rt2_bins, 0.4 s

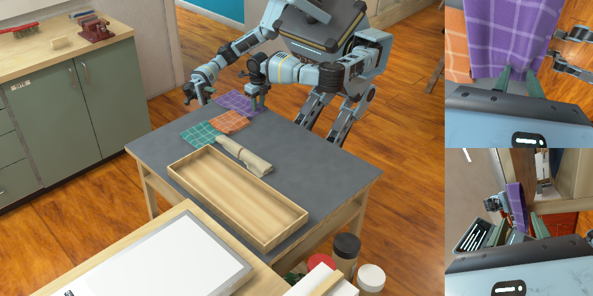R 518 -248 815, 0 97 25, 0 25 -97, 49. L 489 15 865, 0 0 -100, -100 1 0, 33. Base. Camera 1586 1162 1890, -48 -62 -62, -76 65 -6

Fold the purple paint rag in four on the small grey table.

0 128 128 128 128 128 128 141 125 128 128 128 128 128 161 128 128 128
